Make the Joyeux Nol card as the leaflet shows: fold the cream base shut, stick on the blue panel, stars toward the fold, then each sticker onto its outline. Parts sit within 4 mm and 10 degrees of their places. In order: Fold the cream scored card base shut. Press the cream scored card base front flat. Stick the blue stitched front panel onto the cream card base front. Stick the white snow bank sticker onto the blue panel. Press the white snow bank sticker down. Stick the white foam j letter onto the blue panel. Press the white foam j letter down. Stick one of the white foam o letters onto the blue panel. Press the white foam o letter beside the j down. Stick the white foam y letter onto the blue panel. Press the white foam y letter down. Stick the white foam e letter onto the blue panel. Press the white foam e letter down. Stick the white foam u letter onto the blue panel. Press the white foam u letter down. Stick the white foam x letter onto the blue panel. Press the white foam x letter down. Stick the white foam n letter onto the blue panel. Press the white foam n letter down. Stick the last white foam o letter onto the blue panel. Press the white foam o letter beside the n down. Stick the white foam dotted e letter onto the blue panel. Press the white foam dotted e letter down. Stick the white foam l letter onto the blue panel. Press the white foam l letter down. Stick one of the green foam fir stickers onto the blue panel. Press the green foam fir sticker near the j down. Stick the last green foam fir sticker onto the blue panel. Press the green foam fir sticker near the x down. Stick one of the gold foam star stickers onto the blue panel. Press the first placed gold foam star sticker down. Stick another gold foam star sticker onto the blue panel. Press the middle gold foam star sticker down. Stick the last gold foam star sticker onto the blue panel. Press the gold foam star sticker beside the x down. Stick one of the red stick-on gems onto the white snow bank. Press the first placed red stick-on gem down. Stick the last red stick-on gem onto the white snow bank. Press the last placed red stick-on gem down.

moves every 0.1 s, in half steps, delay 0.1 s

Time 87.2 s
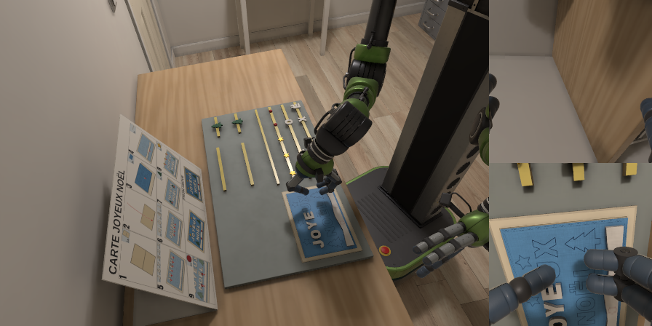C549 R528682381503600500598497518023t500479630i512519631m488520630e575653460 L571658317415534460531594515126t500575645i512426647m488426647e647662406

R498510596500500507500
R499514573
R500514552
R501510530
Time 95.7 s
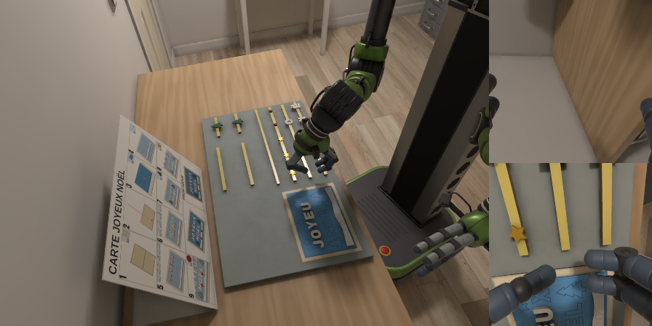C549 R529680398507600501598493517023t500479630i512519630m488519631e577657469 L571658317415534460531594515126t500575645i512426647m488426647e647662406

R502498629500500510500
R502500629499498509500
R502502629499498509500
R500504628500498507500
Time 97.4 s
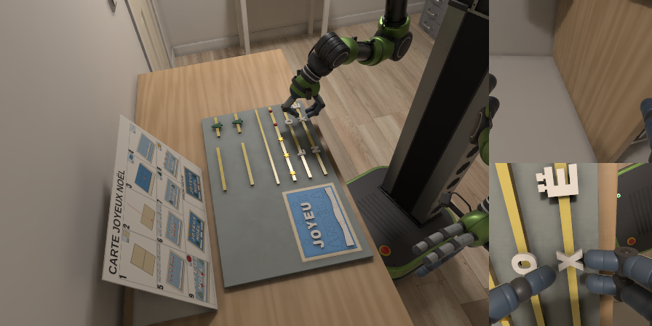C549 R529685456498600500598502518023t500479630i512519630m488519631e609659512 L571658317415534459531594515126t500575645i512426647m488426647e647662406

R502518501
hold
hold
hold
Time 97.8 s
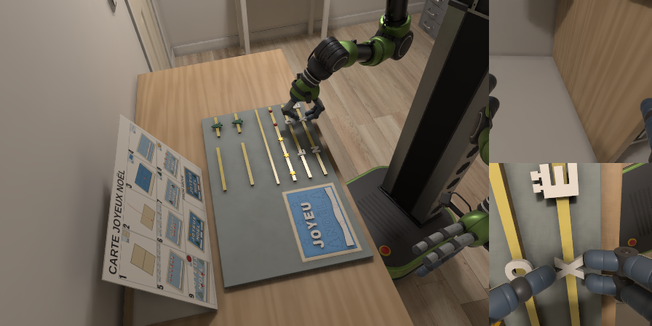C549 R529688456498600500598502518023t500479630i512519630m488519631e610658513 L571658317415534459531594515126t500575645i512426647m488426647e647662406

R502500501
hold
Rt500505500i500496501m500495500
hold
Rt500506500i500495500m500495500
Rt500501499i500499499m500499499
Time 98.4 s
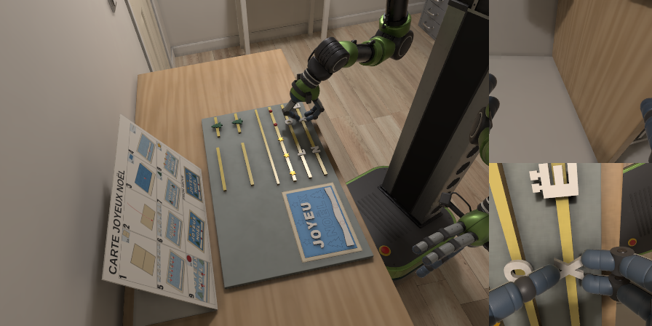C549 R529688456498600500598502518016t500483630i512516631m488516631e610658513 L571658317415534459531594515126t500575645i512426647m488426647e647662406

Rt500502498i500498498m500498498
hold
Rt500503499i500498500m500498500
Rt500502499i500499500
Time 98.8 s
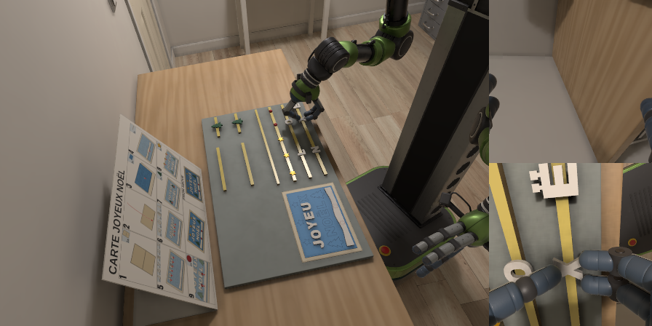C549 R529688456498600500598502518014t500484629i512515630m488515630e610658513 L571658317415534459531594515126t500575645i512426647m488426647e647662406

R502498501
R502492501
R501486498m500498499
R500476490
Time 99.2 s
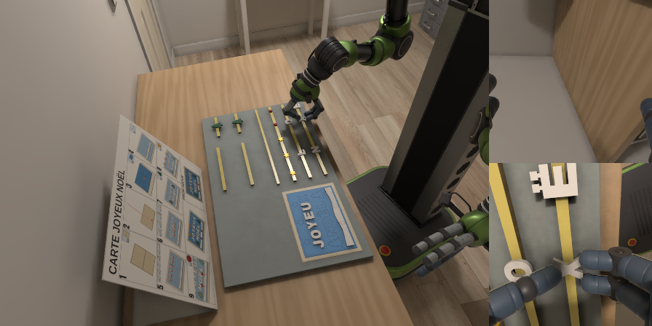C549 R529688456498600500598502518014t500484629i512515631m488515631e610658513 L571658317415534459531594515126t500575645i512426647m488426647e647662406

R499470477
R496470450
R495476425
R492484398
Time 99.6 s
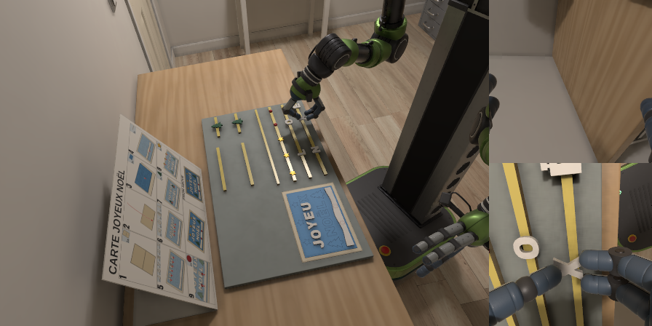C549 R529683450497600500598503518014t500484629i512515631m488515631e606660511 L571658317415534459531594515126t500575645i512426647m488426647e647662406

R492490381
R490494370500502500500
R491496368
R491498368
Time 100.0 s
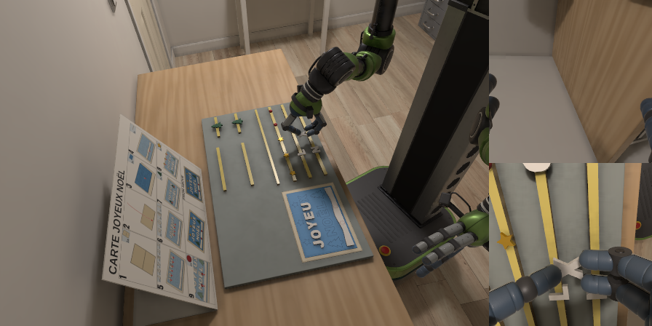C549 R527682429497600500598502518014t500484629i512515631m488515631e592662499 L571658317415534459531594515126t500575645i512426647m488426647e647662406

R491502368
R491504368
R490506370i500498499
R491510378497502500500
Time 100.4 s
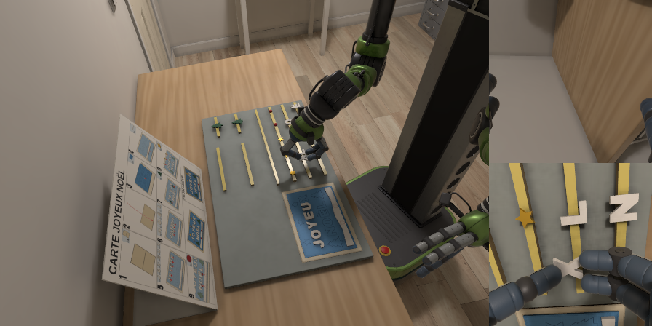C549 R525682406498600501598502517014t500484629i512515631m488515631e582660481 L571658317415534459531594515126t500575645i512426647m488426647e647662406

R491512388t500503499
R494514405
R494514422
R495514442
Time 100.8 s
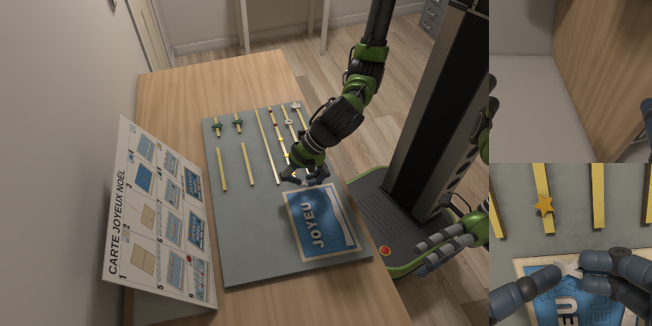C549 R523685386498600500599502516014t500484629i512515631m488515631e576656465 L571658317415534459531594515126t500575645i512426647m488426647e647662406

R496512460
R500508480t500502499
hold
R502500501
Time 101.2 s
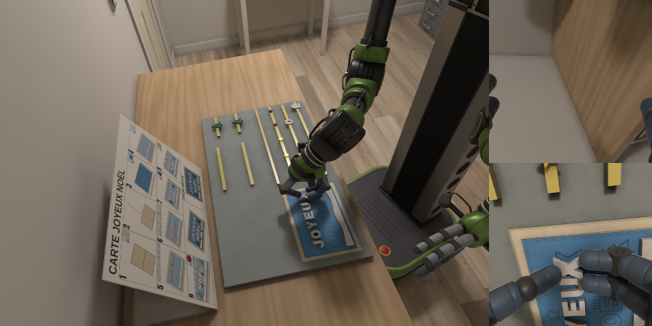C549 R522687379497600500599503516014t500484629i512515631m488515631e574653459 L571658317415534459531594515126t500575645i512426647m488426647e647662406

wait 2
R500504503500498500500
R502508504
R502512504
R502510504
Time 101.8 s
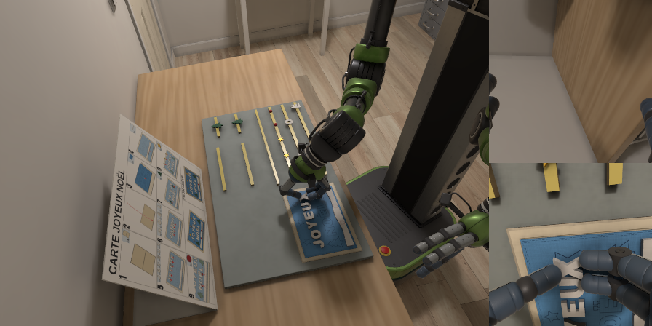C549 R522688379497600500598503517014t500484629i512515631m488515631e574653459 L571658317415534459531594515126t500575645i512426647m488426647e647662406

R500506503
hold
hold
hold
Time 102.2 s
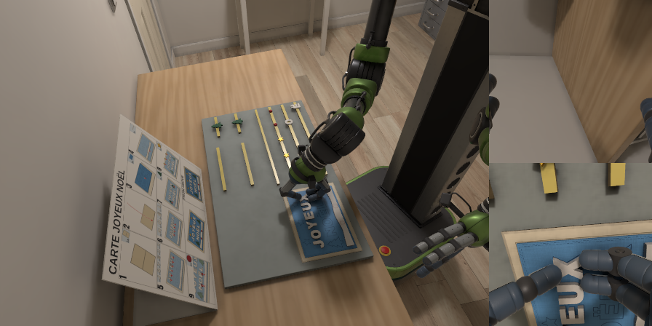C549 R522689379497600500598503517014t500484629i512515631m488515631e575653460 L571658317415534459531594515126t500575645i512426647m488426647e647662406

Rt500501500i500499500m500499500
Rt500500499i500499500m500499500
Rt500498500i500502500m500502500
Rt500497500i500503500m500503500
Rt500496500i500504500m500504500
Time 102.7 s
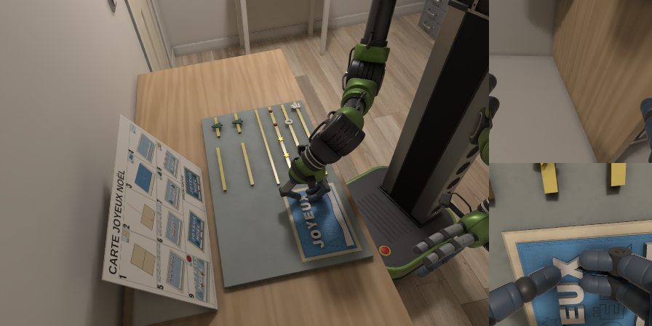C549 R522689379497600500598503517016t500483629i512516631m488516631e575653460 L571658317415534459531594515126t500575645i512426647m488426647e647662406

Rt500497500
hold
hold
R502494501
R500488503
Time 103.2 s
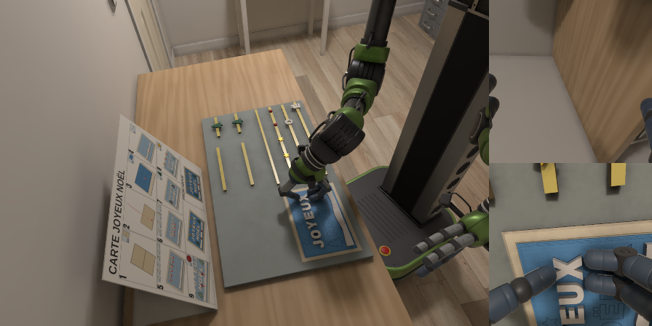C549 R522689379497600500598503517022t500480629i512519631m488519631e575653460 L571658317415534459531594515126t500575645i512426647m488426647e647662406

R508484503501500491500
R519488504503500478500
R524494505506500475500
R517500504503500482500
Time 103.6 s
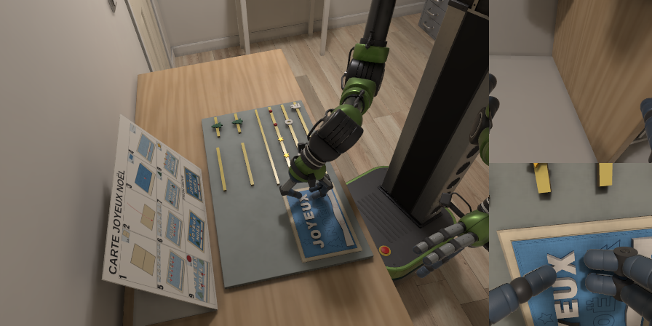C549 R524687379505600501598495517022t500480629i512519631m488519631e574652458 L571658317415534459531594515126t500575645i512426647m488426647e647662406

R508506503
R502514504
R502514504
R502510504
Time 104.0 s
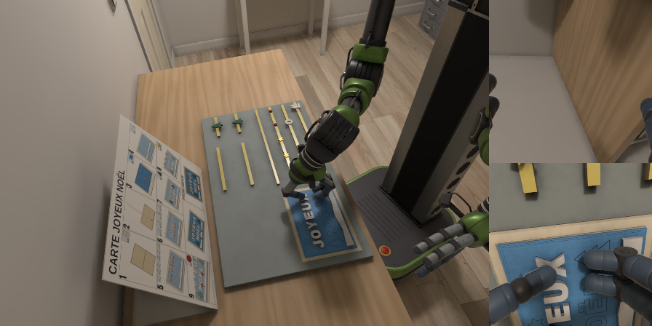C549 R526688379510599501598490517022t500480629i512519631m488519631e573652458 L571658317415534460531594515126t500575645i512426647m488426647e647662406

Rt500499501
hold
Rt500498502
hold
R502502504t500498503
R502492504
R503480512
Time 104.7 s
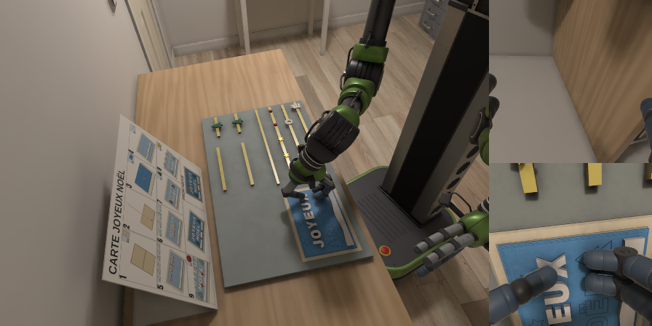C549 R526689379510600501598490517022t500481628i512519631m488519631e573652458 L571658317415534459531594515126t500575645i512426647m488426647e647662406

R507466527t500498502
R513462551500500503500t500499500
R519466577500500507500t500501499
R522478599497498510500
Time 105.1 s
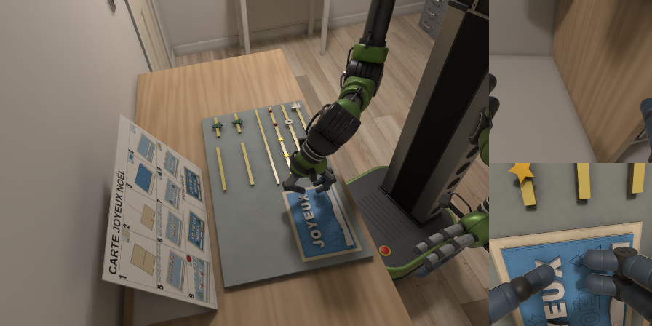C549 R527684383510600501598490517024t500479631i512519631m488519631e574653460 L571658317415534460531594515126t500575645i512426647m488426647e647662406

R524486611498498513500t500501499
R526494615498498513500
R528502613498500513500
R525508606500500510500
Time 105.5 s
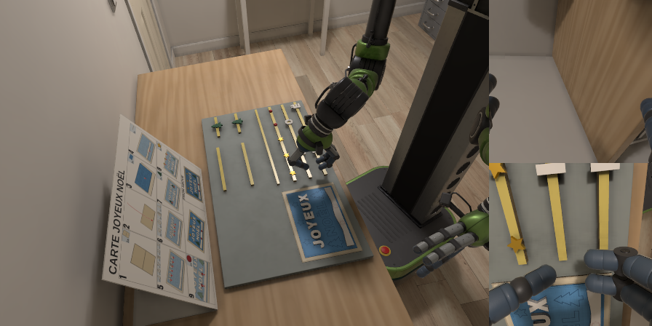C549 R531681401502600500598498518022t500480630i512519631m488519631e581659476 L571658317415534460531594515126t500575645i512426647m488426647e647662406

R520512593501500506500
R517514573
R513516554
R508512533
